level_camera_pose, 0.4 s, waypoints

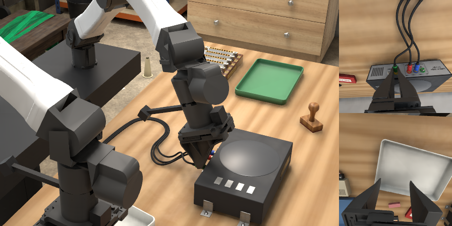R -178 665 676, -5 100 3, 48 0 88, 75. L 64 697 934, 36 91 -18, 43 1 90, 10. Camera 1545, 0 53 85, 100 0 0
R455666419495600503548500588075 L516674483536591482543501590010

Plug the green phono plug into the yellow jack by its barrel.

L516674483536591482543501590021
